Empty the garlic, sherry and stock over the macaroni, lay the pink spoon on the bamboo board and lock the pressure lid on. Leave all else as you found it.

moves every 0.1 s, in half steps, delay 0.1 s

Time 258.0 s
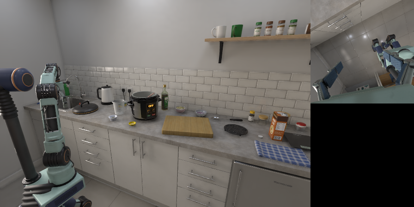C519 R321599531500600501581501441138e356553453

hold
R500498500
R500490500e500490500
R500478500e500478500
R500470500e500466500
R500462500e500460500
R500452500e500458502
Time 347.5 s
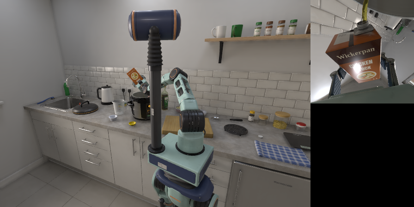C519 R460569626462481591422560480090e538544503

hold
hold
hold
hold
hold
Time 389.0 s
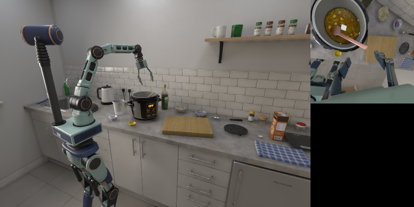C519 R484567593529595492593473524078e399508541

R509512523472450503500
R509514523472450503500
R509516521472450505500
R506516518472452505500
R505514512476460504500
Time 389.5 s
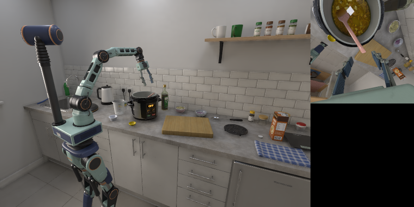C519 R487572599532593480568492573070e404515549

R502512507483470504500
R501508502491484504500
hold
hold
hold
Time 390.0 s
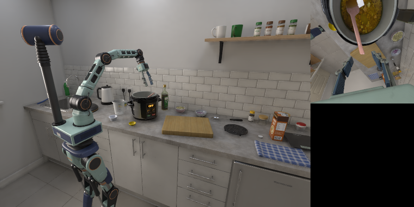C519 R487573600533592477557500582070e405517551

R503512497500500500497
R508526494500500500495
R511540488
R514550487500500498497
R516552485500498498500
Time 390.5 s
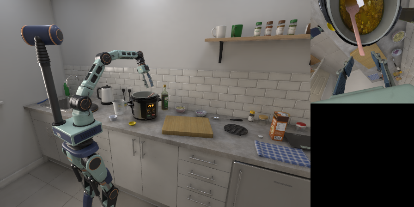C519 R489580599533592477557500582063e406516551

R516550485500498500500
R514542487
R508532492
R503516497
R500504498500500500497
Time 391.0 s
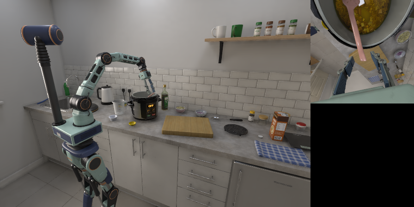C519 R492591595533591477557500582062e407517550

R500500500
hold
hold
R500500500
hold
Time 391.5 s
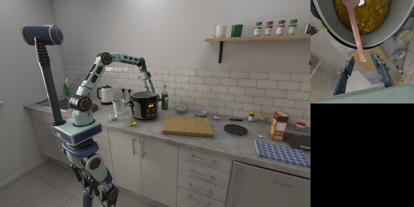C519 R492591595533591477557500582059e407517550

hold
R502506499
R505510497
R505512497
R505512497
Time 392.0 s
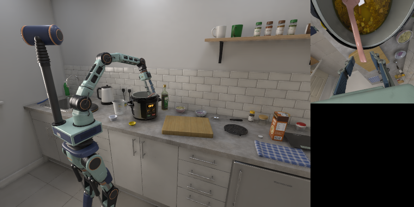C519 R493593595533591477557500582059e407517550

R502508499
hold
hold
R500500500500500500460
R500500500500500500460
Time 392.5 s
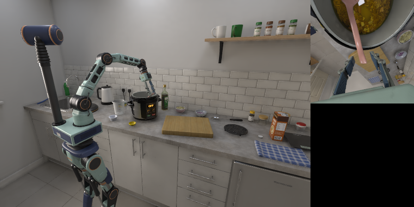C519 R493594595533591477557500582059e408517551

R500500500500500500460
R500500500500500500460
R500500500500500500470
hold
hold
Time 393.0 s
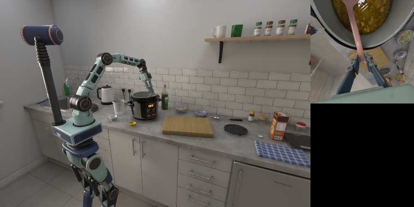C519 R494594595533591477557500582021e408517551

hold
R502494499
R505482495504498499500
R511468490508496500500
R514458487510494500500
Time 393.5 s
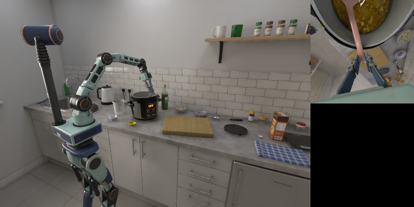C519 R495591594534592480555498583020e407515548

R518452486510494500500
R520452486512496503500
R520454484513496505500
R523454483513496505500
R523456483515496506500
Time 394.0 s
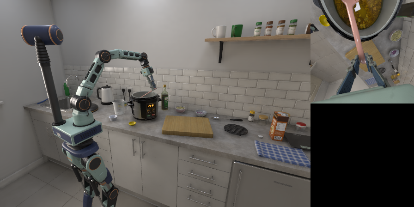C519 R500578590532594492552490585020e409512540

R520462484515496506500
R520466486515496508500
R517470488516496510500
R515478489514496510500
R510484492511498507500
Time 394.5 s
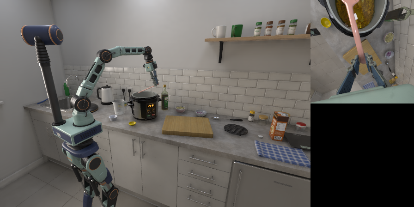C519 R505569586526597505550482585020e414512534

R505490495507500506500
R502496499503500503500
hold
hold
hold
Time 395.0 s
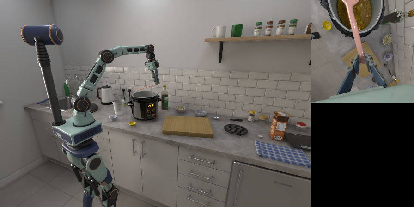C519 R506568585523597509550480585020e416512533

hold
hold
R505504495503510503500
R511508490505522503500
R518512486507532504500
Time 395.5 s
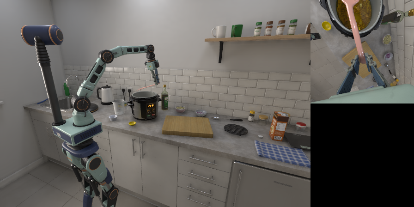C519 R507569584522597509556479580020e416513534

R523512483507540504500
R526512480509544506500
R528514478509544506500
R529514476509544504500
R527516476507544504500e512512509
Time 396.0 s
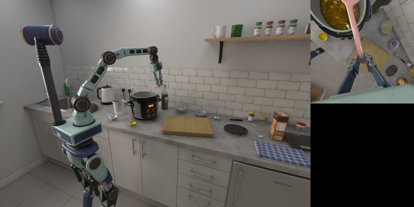C519 R514572579521597509584477549020e421516534

R527516474507544504500
R527516474509544504500
R528520472509544504500
R530520472509544504500
R529524474507544504500
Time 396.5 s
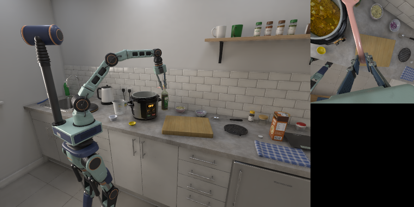C519 R521577572521598508597479513020e425519535

R528526470507544504500
R528528470510544502500
R528530470510544502500
R526536469509544504500
R526542469507544504500
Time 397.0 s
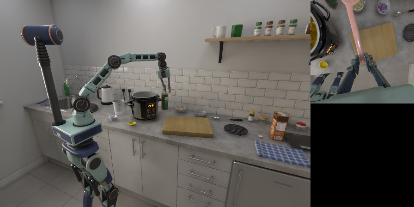C519 R529586563520598507593484466020e431524534

R526546469507544504500
R524552471507544504500
R524560469510544502500
R524568469510544502500
R522578470508542502500
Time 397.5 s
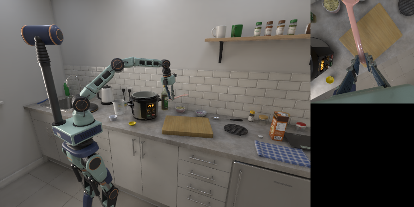C519 R536601555519598507570491430020e436529534

R519590474507542504500
R516600477508540502500
R515606479506536501500
R510612484506530501500
R507610489506526501500e521542514
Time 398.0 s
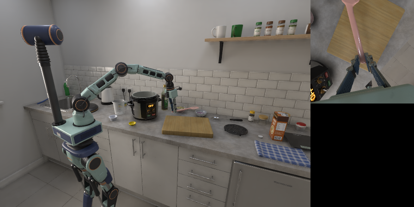C519 R540626549518598506544497410020e443538535

R503592495504518501500
R500564498502512500500
R499534498
R500510498500502498500
hold
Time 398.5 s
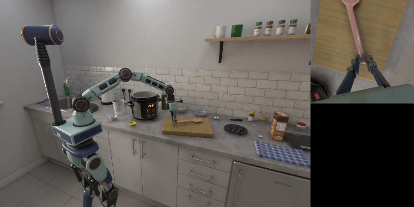C519 R541645548518598506532500405020e446545537

hold
hold
R500504500
R500508500
R500512500
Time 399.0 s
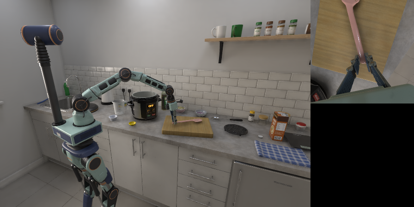C519 R541645548518598506532500405020e446545537

R498512500
R500510500
R500510500
R500512500
R500512500
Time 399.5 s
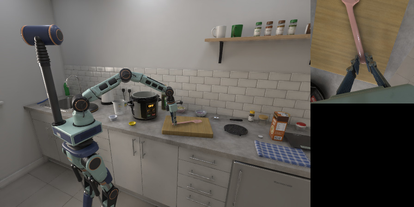C519 R541648548519598506532500405020e446546538

R500512500
R500500500500500500500
R500500500500500502500
hold
hold
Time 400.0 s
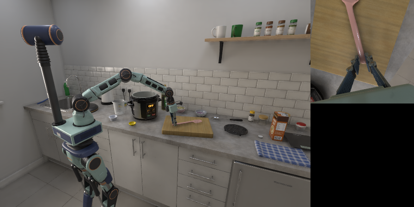C519 R541649548519598506532500405020e447546538

hold
hold
R500500500500500500529
hold
R500500500500502502500
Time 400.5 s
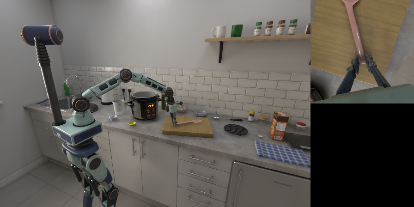C519 R541649548519598506532500405028e447546538

R500502500
hold
hold
R500500500
R498488500
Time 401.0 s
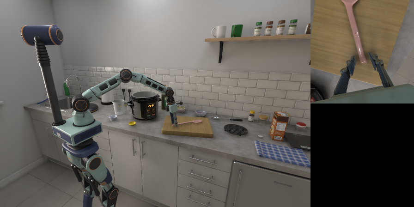C519 R541649548518598506531500405050e447547538

R498472500
R500448500
R499430498
R499412498
R496406499
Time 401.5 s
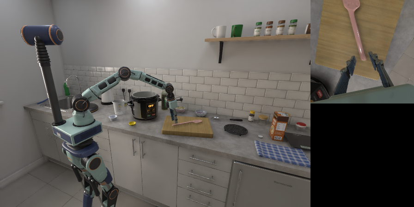C519 R540633548518598506531500405050e443540536

R496416501
R496434499
R498464500
R500488498
hold
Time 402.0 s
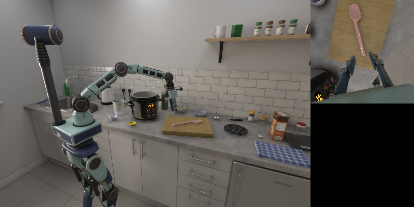C519 R539619548518598506531500405050e440535535

R500502500
R500498502
R497476512
R494450525
R486428550502498499500
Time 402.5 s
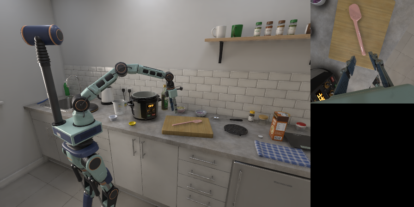C519 R539615549518598506531500405050e439534535

R477422577
R468428595502496499500
R464442604500492498503
R457452609500490498500
R452460610502490500503
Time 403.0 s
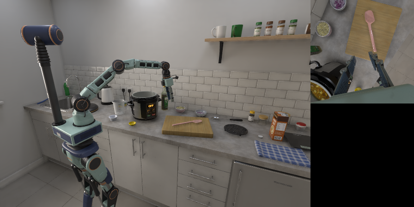C519 R531597572520598508536501407053e432530543

R446466610504488501500
R443472607502488499500
R435474605502488499500
R431476604502488500500e466502537
R427478602502488500500e464502538
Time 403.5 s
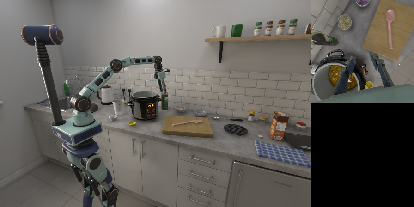C519 R515588602519597512545502411054e424530552

R422482598502488500504e463498534
R417484595504488501500e459496531
R414486590504488501505e458496529
R410488587502486499500e459492525
R407488586502486499500e456494526
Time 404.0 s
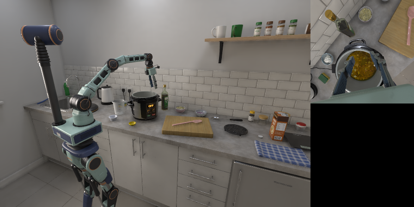C519 R491583630518597517556504417060e413529561

R403490583502488500500
R400494578504488501500
R397496573504486501500
R394494569502486500503
R395496567502488500500
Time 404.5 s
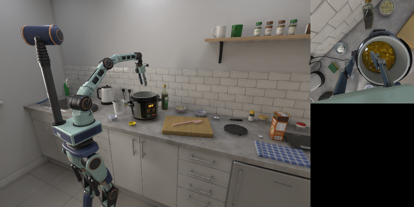C519 R466581649516597521565505424060e401528567

R393498564501488502504
R388498561503486503500
R385500556504486501500
R385502550502488500500
R383502547502488500500
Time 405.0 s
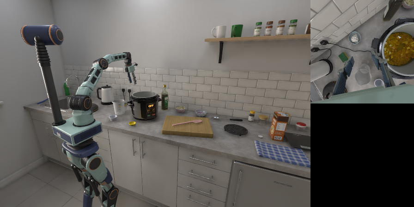C519 R433581667512596524574507433064e388528571

R380506544503486503500
R379506538503486503503
R379506532502488500500
R378510527502488500503
R377512523501488502500
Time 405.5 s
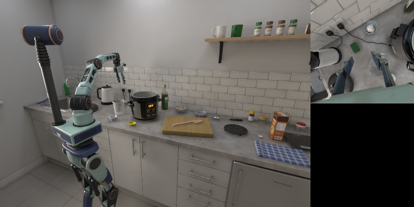C519 R400583677509596527582509443068e375529573

R376512517503486503500
R375514512503486503500e444496494
R373514506501488502500
R374518502501488502500
R377520496503488503500
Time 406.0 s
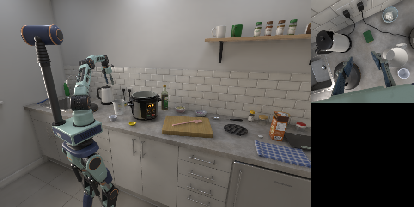C519 R365587680503595530588512453068e360528572

R379522491503488503500
R380524487501488502500
R376532484501490502500
R380538478501490502500
R381542475501490504500
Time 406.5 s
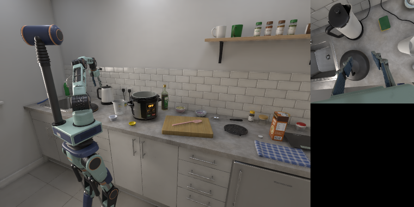C519 R335594677499595532591514462068e347528567

R387548472503490505500
R398564471503492503500
R411572470501496502500
R436572476501498504500
R460566486
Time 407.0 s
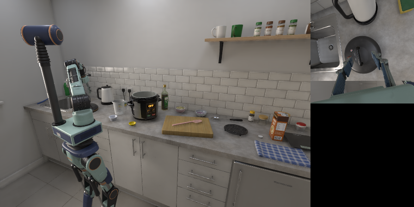C519 R306612669494594533593517468068e337529564

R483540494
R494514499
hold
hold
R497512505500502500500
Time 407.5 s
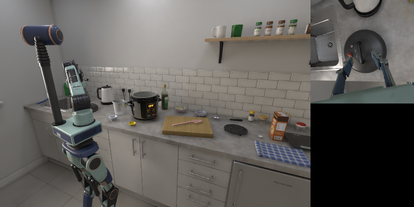C519 R304617669493594534593518468068e335530564

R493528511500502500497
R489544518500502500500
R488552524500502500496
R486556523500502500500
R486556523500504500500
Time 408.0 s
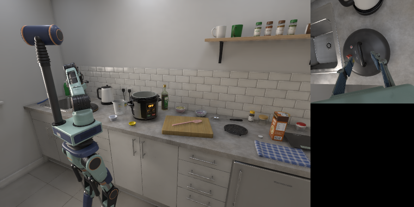C519 R301627673494594533593518467062e332540570

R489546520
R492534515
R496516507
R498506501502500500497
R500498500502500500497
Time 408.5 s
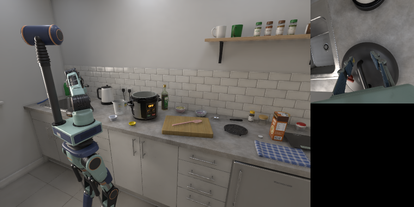C519 R299637677494594533592518465062e331547573

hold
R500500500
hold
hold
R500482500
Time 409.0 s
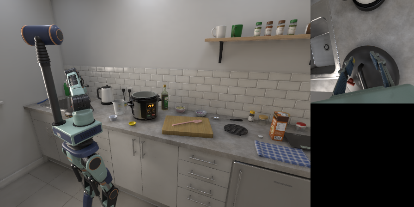C519 R299637677494594534592518465059e331547573

R500464500
R494450492e496478484
R487454478500498500500e491472477
R473468460500494500500e490462467
R464488444500494500500
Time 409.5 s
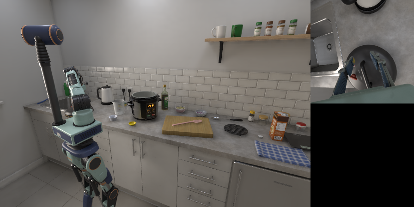C519 R296626672493594534593519467059e330540568

R460502438500494500500
R461512441498492500500
R472528456498494500500
R484542471
R493544486
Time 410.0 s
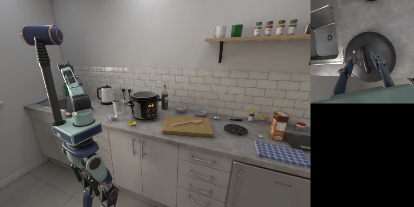C519 R287632659492594533594519472059e326534560

R497536495
R500520500
hold
hold
hold
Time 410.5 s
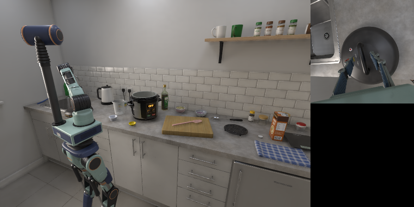C519 R287636659492594533594518472059e325536561

R500502502
R499506504
R499508504
R499506504
hold
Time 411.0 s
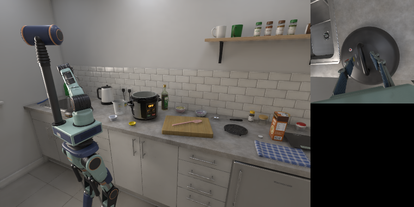C519 R287638659492594533594518472059e325537562

hold
R500500500500498500460
R500500500500498500460
R500500500500500500460
R500500500500500500460
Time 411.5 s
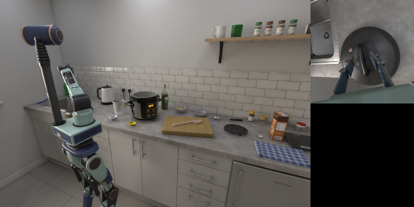C519 R287638659491594533594518472044e325537562

R500500500500500500462
hold
hold
hold
R500498500
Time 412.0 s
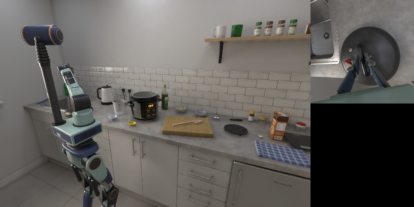C519 R287638659491594533594518472018e325537562

R500492500
R500482500
R500462502
R500440502
R500426500
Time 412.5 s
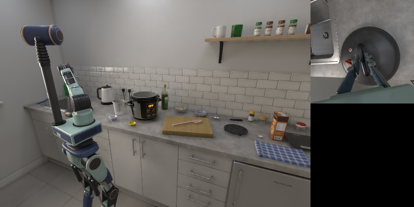C519 R287632660492594532594518472018e326535561

R500418498
R498424500
R500444498
R502470499
hold
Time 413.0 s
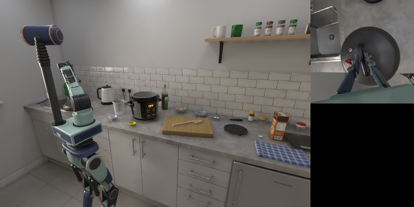C519 R287618659492594533594518472018e328530559

hold
hold
hold
R500492498
hold
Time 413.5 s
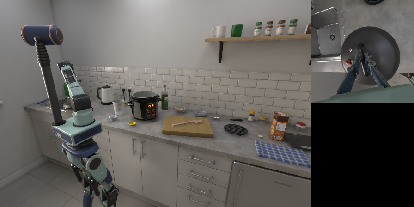C519 R287618660492594533594518472018e328530559

hold
R501490496
hold
hold
hold
